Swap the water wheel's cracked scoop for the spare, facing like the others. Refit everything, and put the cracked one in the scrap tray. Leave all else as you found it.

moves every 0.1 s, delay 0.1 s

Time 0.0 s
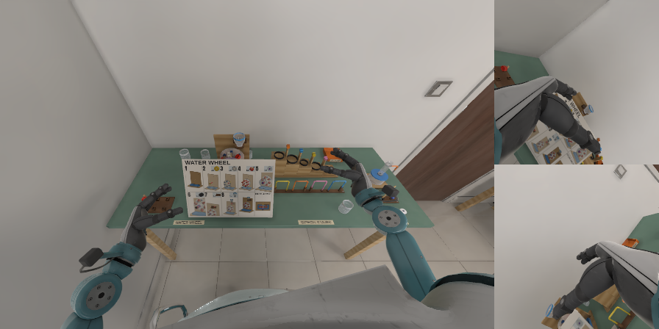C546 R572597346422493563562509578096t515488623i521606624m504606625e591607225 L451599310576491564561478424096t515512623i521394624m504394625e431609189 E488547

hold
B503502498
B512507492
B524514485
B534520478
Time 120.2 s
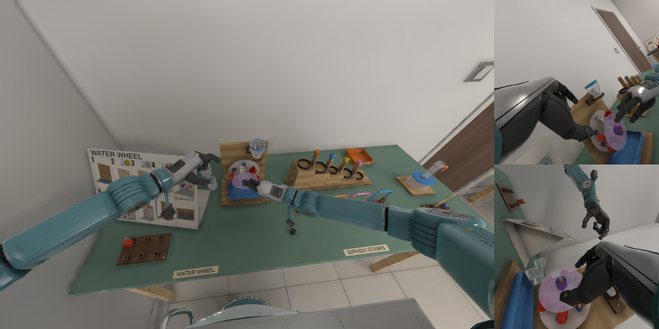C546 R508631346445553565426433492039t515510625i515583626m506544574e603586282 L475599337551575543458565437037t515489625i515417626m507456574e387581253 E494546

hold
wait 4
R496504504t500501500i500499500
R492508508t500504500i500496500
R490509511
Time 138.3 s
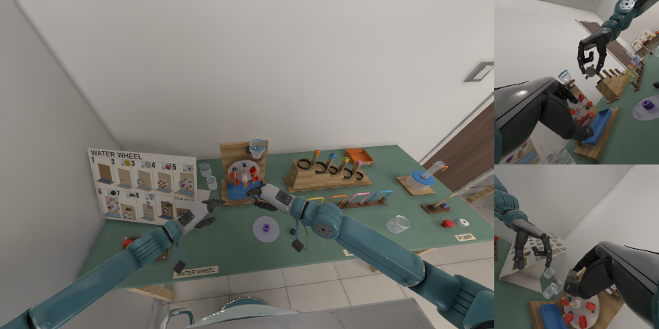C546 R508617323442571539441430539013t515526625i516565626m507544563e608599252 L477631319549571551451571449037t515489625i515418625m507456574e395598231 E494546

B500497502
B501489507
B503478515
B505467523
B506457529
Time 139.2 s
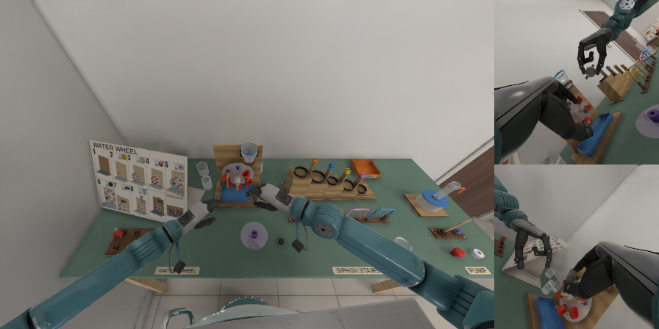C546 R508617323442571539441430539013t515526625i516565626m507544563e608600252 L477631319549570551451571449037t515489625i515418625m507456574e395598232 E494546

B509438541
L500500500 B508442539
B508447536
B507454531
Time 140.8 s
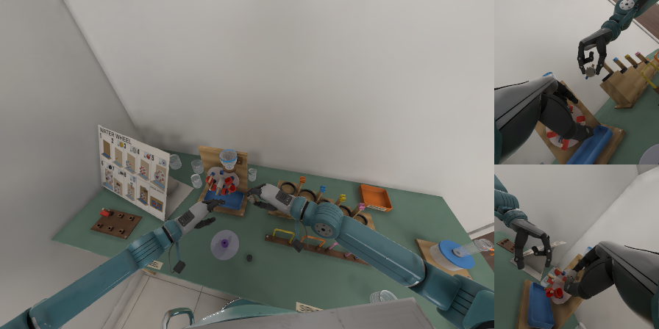C546 R508617323442571539441430540013t515526625i516565626m507544563e608599252 L477632319549571551451571449037t515489625i515418625m507456574e395598231 E494546

R531483506492508496500
R539479508491509495500
R545477509491510495500
R547477510491511494500
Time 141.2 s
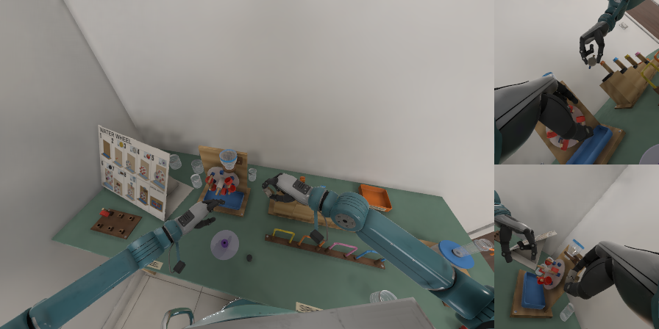C546 R523609326451579537442439554013t515526625i516565626m507544563e612597248 L477631319549570551451571449037t515489625i515418625m507456574e395598231 E494546

R548478510491511494500
R549480510492510494500
R550483511494509493500
R551486512496508493500e524465495
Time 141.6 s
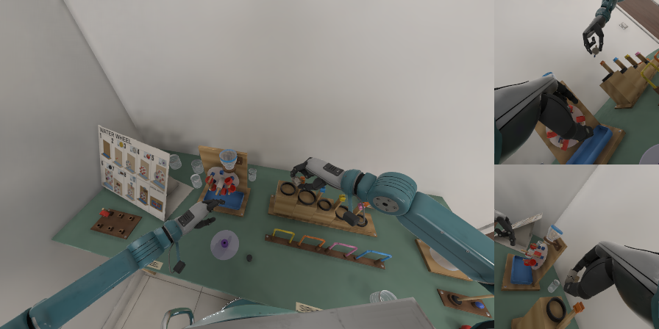C546 R545600330464587533447451570013t515526625i516565626m507544563e623586247 L477631319549570551451571449037t515489625i515418625m507456574e395598231 E494546

R551489512499507492500e520466491
R551494512501506492500
R552499513504504492500
R552506513507503491500
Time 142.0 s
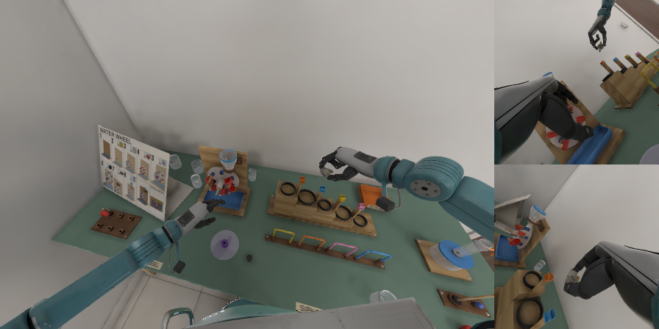C546 R567596335477591535449458575013t515526625i516565626m507544563e632570243 L477632319549570551451571449037t515489625i515418625m507456574e395598231 E494546

R550513513509501490500
R548519512510500489500
R547524512508501488500
R546527511505503488500
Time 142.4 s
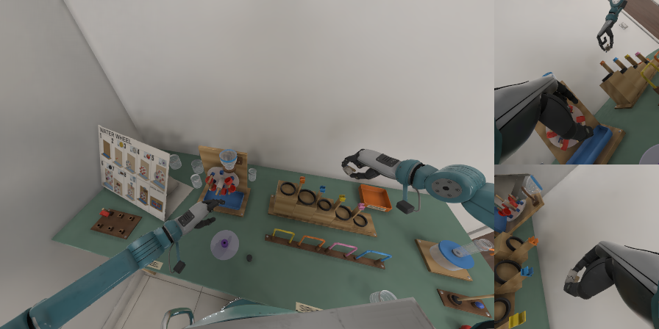C546 R589602341490588547444456570013t515526625i516565626m507544563e635564237 L477632319549570551451571449037t515489625i515418625m507456574e395598231 E494546

R544529510503505488500
R542532510501506488500
R542532510499507487500
R541533509498507487500
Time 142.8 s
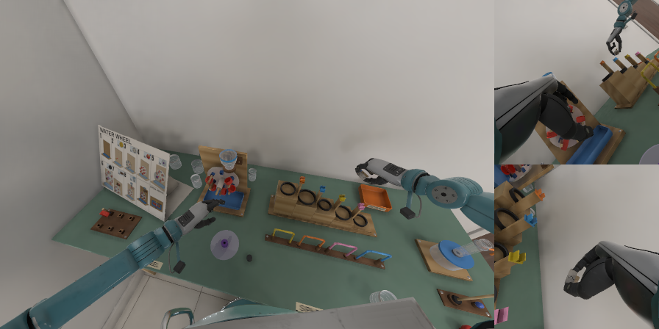C546 R609615346509586550442464573013t515526625i516565626m507544563e635563238 L477632319549571551451571449037t515489625i515418625m507456574e395598231 E494546

R540535509497508487500
R540535509497509487500
R539536509496510488500
R538537509495511488500
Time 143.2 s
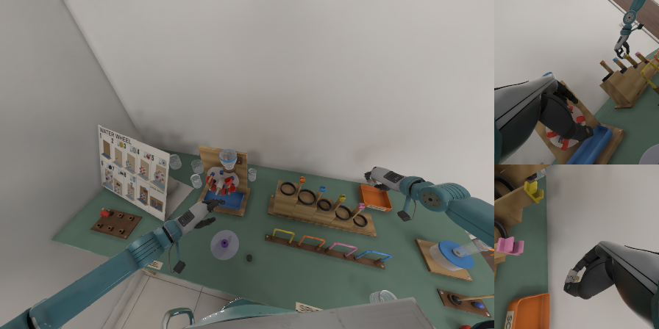C546 R628630350531584544446478581013t515526625i516565626m507544563e632570242 L477632319549571551451571449037t515489625i515418625m507456574e395598231 E494546

R537537509495511487500
R536536508495511488500
R530531507495510490500
R523525506495508492500
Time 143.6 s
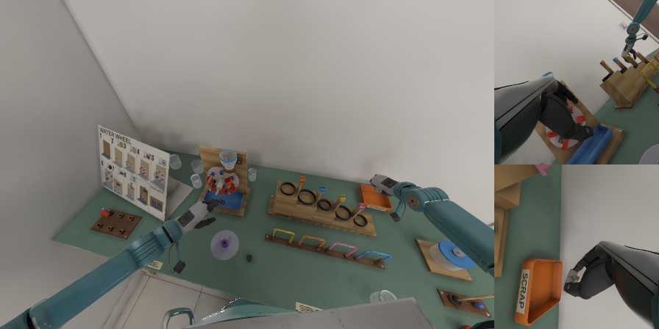C546 R645646353552580531457493590013t515526625i516565626m507544563e624584249 L477632319549571551451571449037t515489625i515418625m507456574e395598231 E494546

R515517504497506494500
R509510502498504496500
R504505501
hold
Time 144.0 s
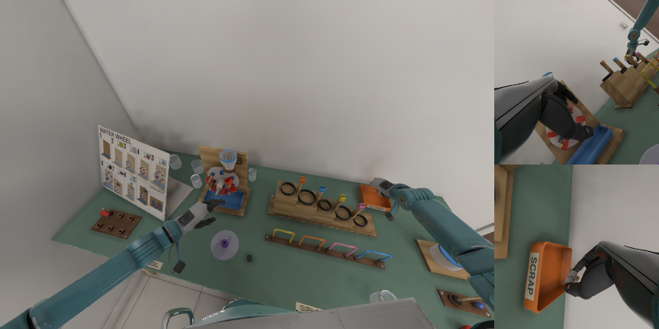C546 R651652354560577523463500593013t515526625i516565626m507544563e618589255 L477632319549571551451571449037t515489625i515418625m507456574e395598231 E494546

hold
R500499500
R500501500
R499506500
R498512500
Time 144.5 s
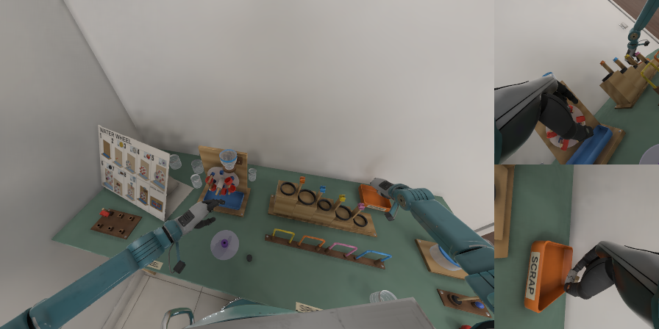C546 R651653354560577523463500593013t515526625i516565626m507544563e617589256 L477632319549571551451571449037t515489625i515418625m507456574e395598231 E494546

R498515501
R498515501t502517495
R498514500
R498511500
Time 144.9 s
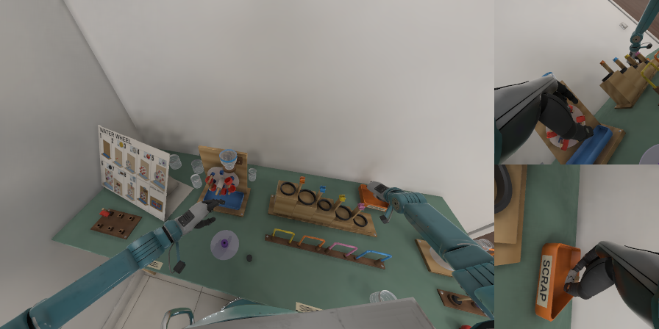C546 R650659355560577523463500593013t515526624i516565626m507544563e615591258 L477632319549571551451571449037t515489625i515418625m507456574e395598231 E494546

R499507500
hold
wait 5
R501500499
hold
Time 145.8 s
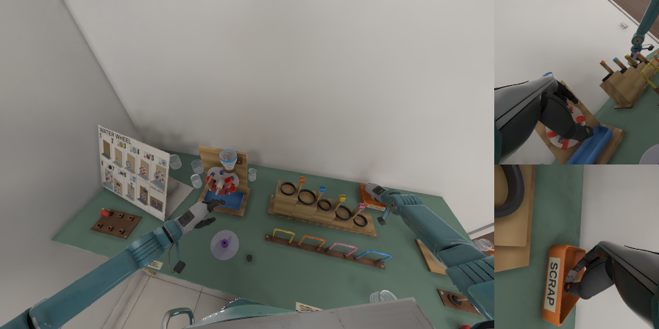C546 R650662354560577523463500593013t516527624i516565626m507544563e613592260 L477632319549571551451571449037t515489625i515418625m507456574e395598231 E494546

R500500500
hold
Rt501513497i501486496
R500501500t500504499i500495499
Rt500499500i500501500
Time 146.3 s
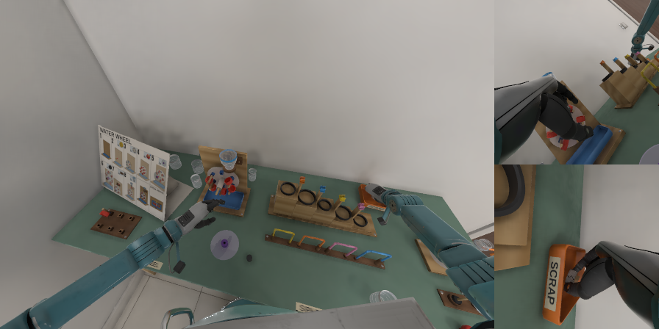C546 R650662354560577523463500593013t516527624i515565626m507544563e613592260 L477632319549571551451571449037t515489625i515418625m507456574e395598231 E494546

R500501500t500499500i501501500
Rt500499500i501502500
Rt500498500i500502500
Rt500495500i500507500m500500502
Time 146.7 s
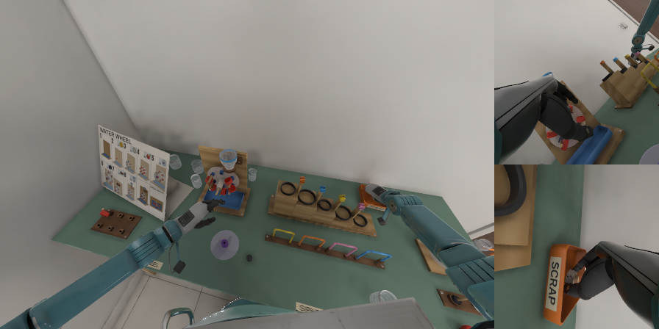C546 R650662354560577523463500593016t516524625i516567626m507544563e613592260 L477632319549571551451571449037t515489625i515418625m507456574e395598231 E494546

Rt500494500m500499506
R499498500t500497500i500504499
R498492499m499500506
R497485499m499500506
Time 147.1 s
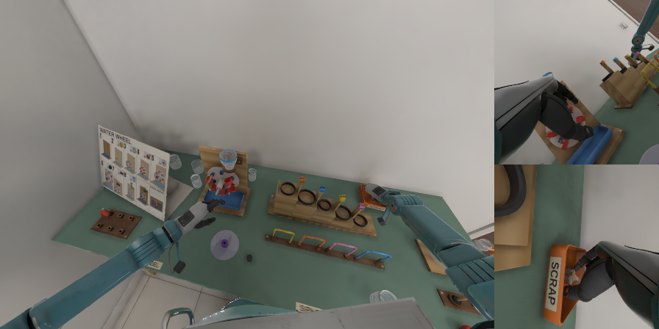C546 R650662354560577523463500593024t515519624i515574626m507543568e613592260 L477632319549571551451571449037t515489625i515418625m507456574e395598231 E494546

R497478498
R496475496501500501500m500500503
R493476487505502504500e506502471
R490478477509504508500e503506460
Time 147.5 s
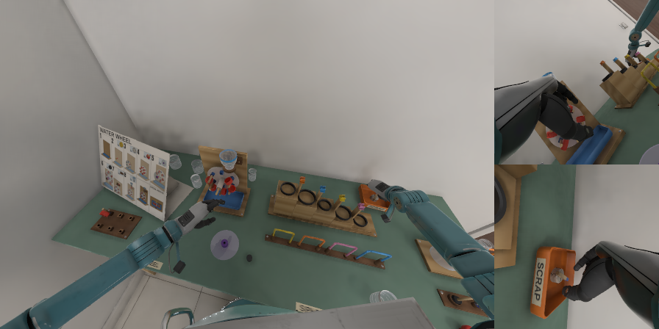C546 R648653353559577524463500593024t515520624i515574625m506543573e617591254 L477632319549570551451571449037t515489625i515418625m507456574e395598231 E494546

R489481470511505510500e500507454
R489484467512505511500e496508452
R488486466513505511500e491508452
R487485465513505511500e486507452
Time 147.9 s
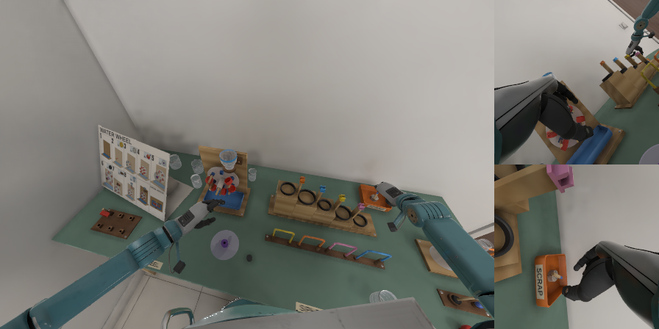C546 R643645342550580532471481594024t515520624i515574625m506543574e617594235 L477632319549570551451571449037t515489625i515418625m507456574e395598231 E494546

R484483464513505511500
R481481463513505512500
R480479462513505512500
R478479462513504512500
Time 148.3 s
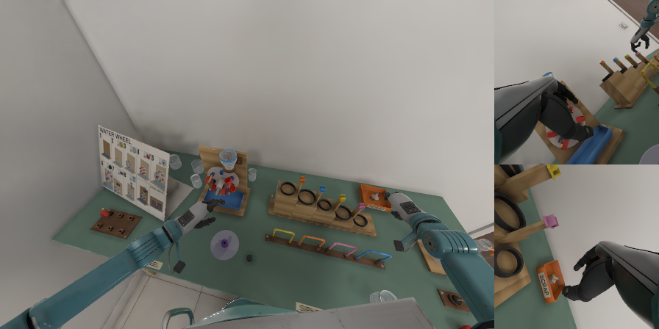C546 R636637327539581544482459590024t515520624i515574625m506543574e610596214 L477631319549570551451571449037t515489625i515418625m507456574e395598231 E494546

R477479463512504512500
R477478464512504513500
R478479465512505513500
R479480466511505513500
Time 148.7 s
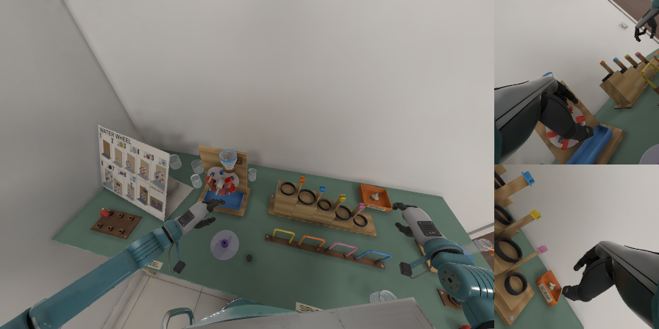C546 R626627311528578557497442581024t515520624i515574625m506543574e599593195 L477631319549570551451571449037t515489625i515418625m507456574e395598231 E494546

R481482470510504512500
R484485475509503510500
R489489482506502507500
R493493488504501505500
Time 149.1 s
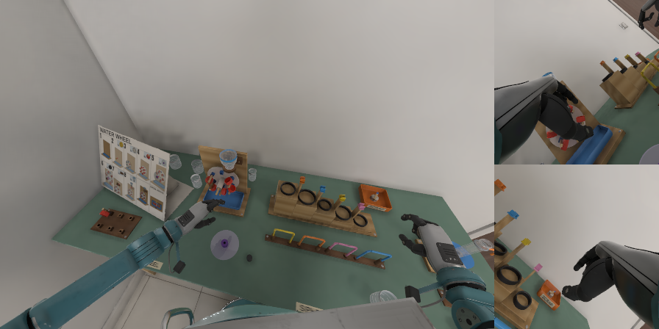C546 R617619298519572566513431572024t515520624i515574625m506543574e588586181 L477631319549570551451571449037t515489625i515418625m507456574e395598231 E494546

R496497494
hold
hold
hold
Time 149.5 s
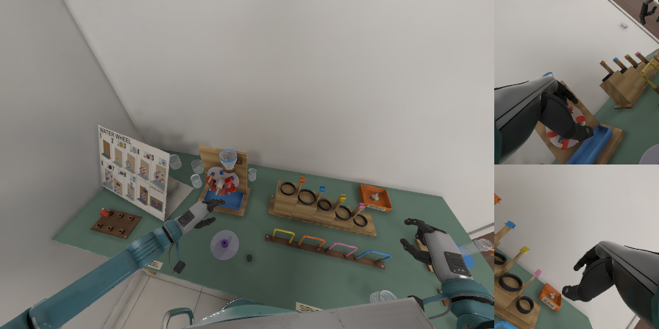C546 R615617295516571569516429569024t515520624i515574625m506543574e587583178 L477631319549571551451571449037t515489625i515418625m507456574e395598231 E494546

B500503498
B499511492
B498522485
B497534477
B496544470
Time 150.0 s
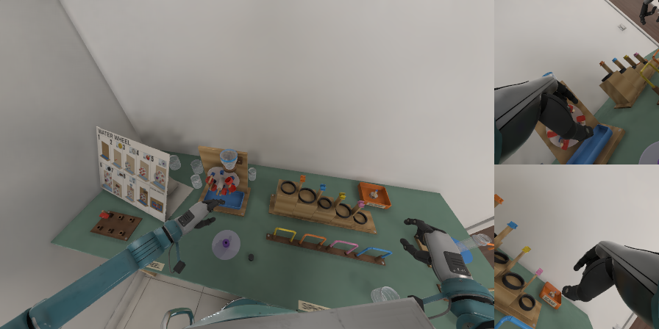C546 R615617295516571569516430569024t515520624i515574625m506543574e586583178 L477631319549571551451571449037t515489625i515418625m507456574e394598231 E494546

B496552465
B496557461
B496561458
B496562457
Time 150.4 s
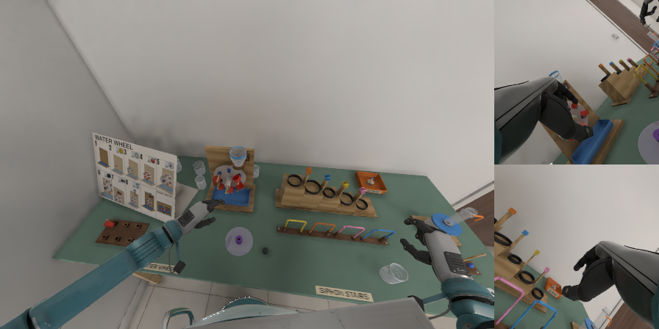C546 R615617295516571569516429569024t515520624i515574625m506543574e587583178 L477631319549571551451571449037t515489625i515418625m507456574e395598231 E494546

B496562457
B496559459
B497554463
B497547468
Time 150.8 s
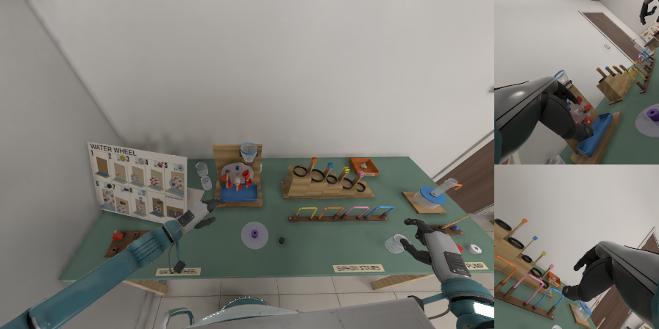C546 R615617295516571569516429569024t515520624i515574625m506543574e587583178 L477631319549570551451571449037t515489625i515418625m507456574e395598231 E494546

B497538474
B498527480
B499516488
B499506496
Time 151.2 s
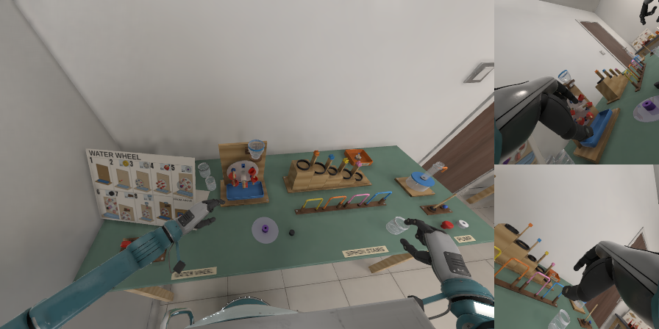C546 R615616295517571569516429569024t515520624i515574625m506543574e587583178 L478631319549570551451571449037t515489625i515418625m507456574e396598232 E494546

R502501501
hold
hold
hold
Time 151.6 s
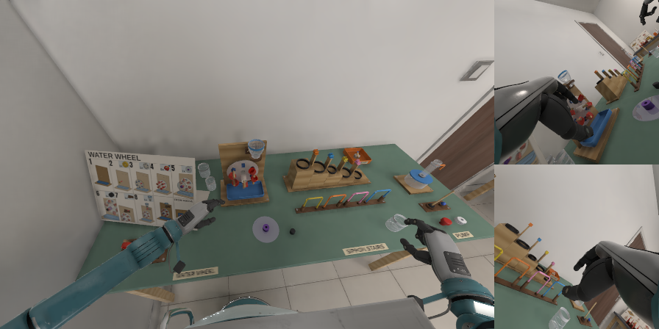C546 R615617295516571569516429569024t515520624i515574625m506543574e587583178 L477631319549571551451571449037t515489625i515418625m507456574e395598231 E494546

hold
hold
R492501508499499501500 L494500499498497498500t500498500i500503500
R482503517498497502500 L487500498495494496500t500492500i500505500
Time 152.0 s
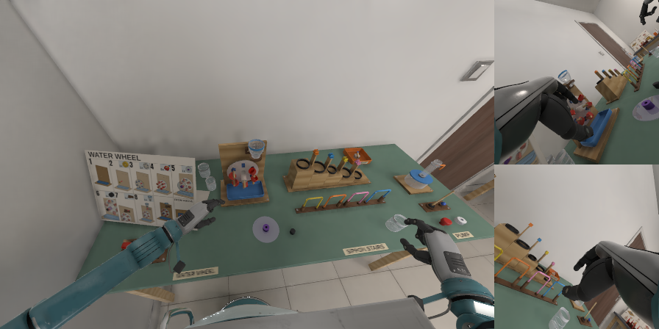C546 R615617295516571569516429569024t515520624i515574625m506543574e587583178 L477631319549571551451571449037t515489625i515418625m507456574e395598231 E494546

R472504526496495502500 L481501497493492494500t500491500i500505500
R466505531495494503500 L476501497492490493500t500496500i500505500
R462505535495493503500 L473500497490488492500t500497500i500504500
R460506536495491503500 L472500497489487491500t501497499i501505499
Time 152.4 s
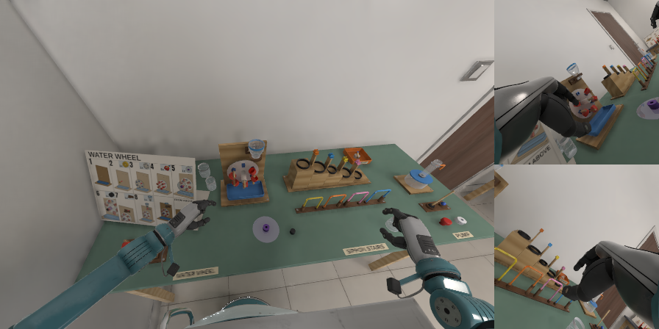C546 R604619305510575566514434573024t515520624i515574625m506543574e582594186 L469632318549571550464569437027t515482625i515423625m507456574e394598224 E494546

R459506537495490503500 L471501496489486491500t500499500i500502500
R459506536495488503500 L472501496490486491500t501496500i501504500
R459507535495486502500e519514538 L472500496490486491500t500501500i500499500
R459507535496485501500e525510540 L472500495489487491500t500501500i500499500
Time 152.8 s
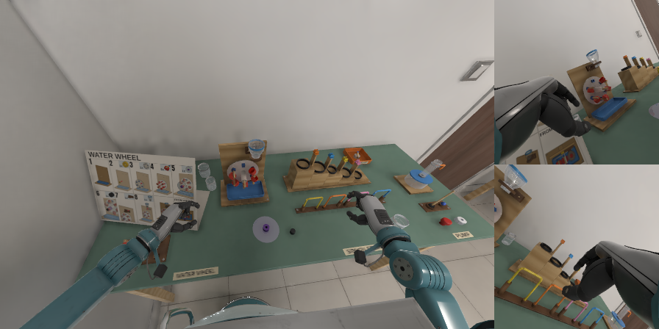C546 R585622321497580560505440580024t515520624i515574625m506543574e581606202 L457632316549573548487561422023t515479624i515427625m507456574e395598214 E494546

R460507533497483501500e527507542 L473500495489487491500
R461506531497481501500 L472500495490487491500
R463506529497481500500 L473500495490487491500
R463507527498481500500 L473500494490486492500
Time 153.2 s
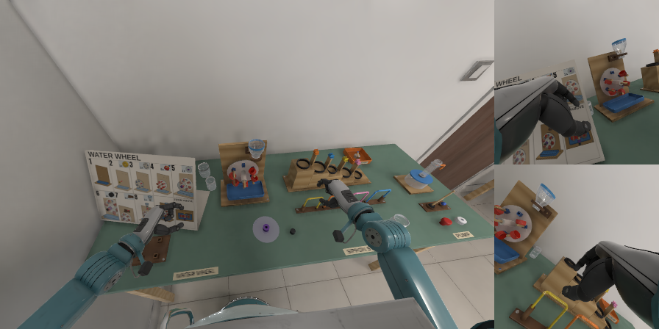C546 R567625335482583553486444582024t515520624i515574625m506543574e592609220 L445631314550573546511547413024t515480624i515426625m507456574e396596205 E494546

R461508526500480500500 L473500494490486491500
R459508526502480500500 L473500494489487491500
R456510525505483500500 L473499494489487491500
R453512524507485501500 L474499493490487491500
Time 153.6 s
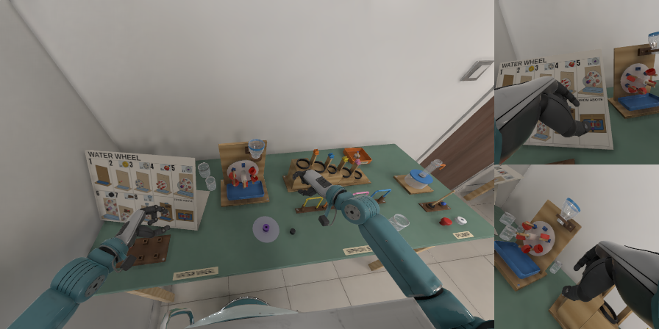C546 R549628347469583546462445574024t515520624i515574625m506543574e602605241 L433632311551573544534530411024t515480624i515426625m507456574e397595199 E494546

R452513520511488501500 L474500492491487491500
R453513517514492502500 L476500492491487491500
R460514516512495502500 L477501492490486491500
R472513517509498501500 L477503492490485492500e505500494
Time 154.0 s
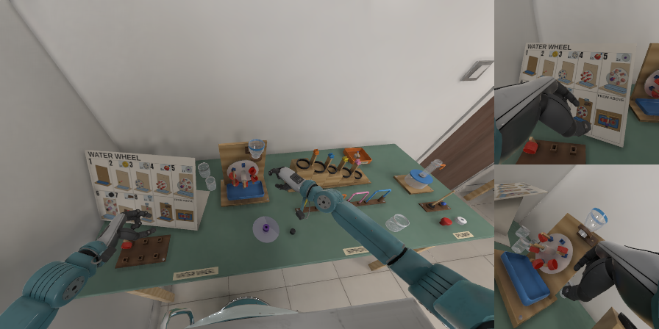C546 R528633356459576551450435557024t515520624i515574625m506543574e600602260 L422631308553572544554511417024t515480624i515426625m507456574e398594195 E494546

R485510516505499501500 L477504492491485492500e507501494
R491507514 L478505492492485492500e510505494
R495506512 L480507491492484493500e512508496
R496505510500500500500 L481508491492484493500
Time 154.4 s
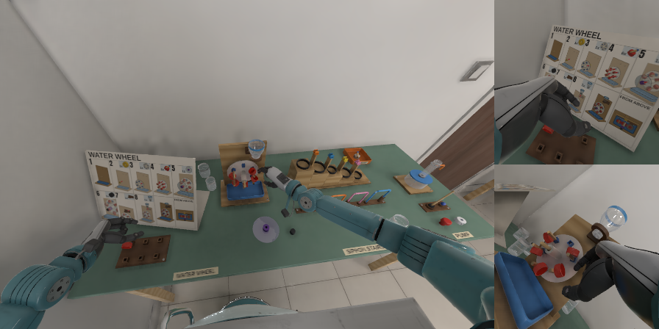C546 R520638363457571556450430550024t515520624i515574625m506543574e598594276 L412633304552572546572492431024t515480624i515426625m507456574e401595192 E494546

R498503507 L482508492493484494500
R499501503 L482510492493483494500
L483511492493483494500
L484512492493483495500
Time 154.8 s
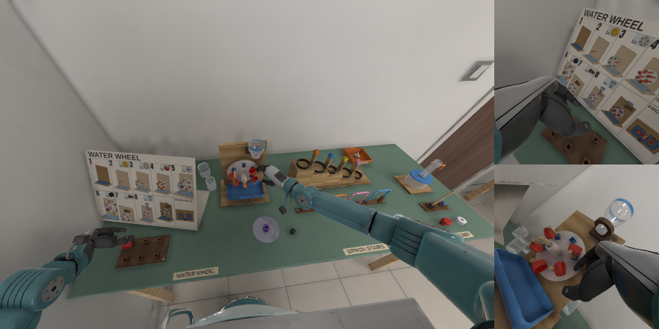C546 R518639366457571556449430550024t515520624i516573625m506543574e596593280 L404637301548572550585477452024t515480624i515426625m507456574e407598191 E494546

L485513492494483495500
Ri499501501 L486514492494482495500
Ri499502501 L487514492494482496500
L488514493494483496500
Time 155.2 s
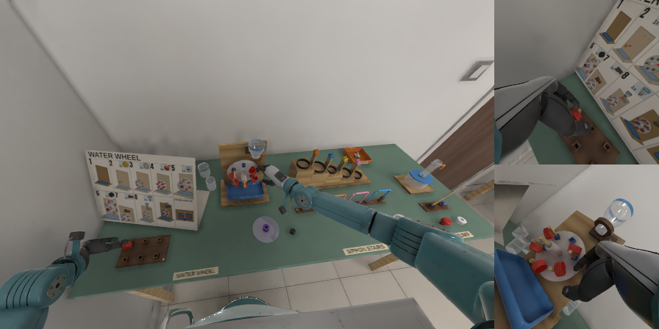C546 R518639366457571556449430550023t515520624i516573625m506543574e596593280 L397642297540573555592466478024t515480624i515426625m507456574e414603193 E494546

L489513494494485497500
L491511495496488498500
Ri499503500 L494508496497491498500
L497505498498494499500
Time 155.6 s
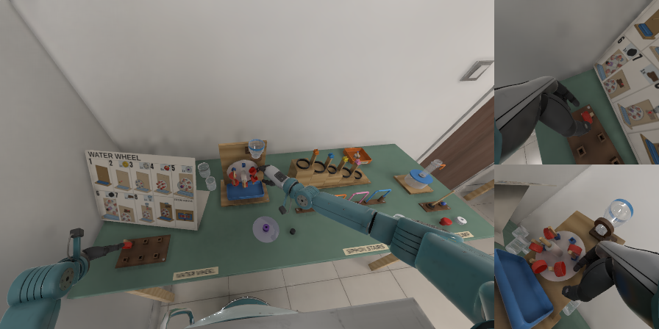C546 R518639366457571556449430550023t515520624i515572626m506543574e596593280 L392648295531576558592461502024t515480624i515426625m507456574e420607197 E494546

hold
Ri499503500 L500501500
Ri499504500
hold
L500501501
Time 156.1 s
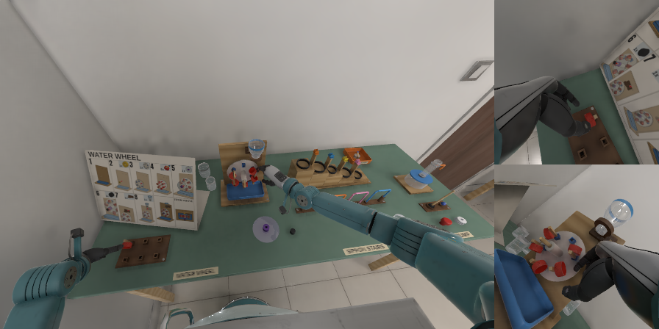C546 R518639366457571556449430550024t515520624i515573625m506544574e596593280 L391649294529576558591460507024t515480624i515426625m507456574e422608198 E494546

L502505504e498500503
L505510507
L505512508499500500500
L506513509
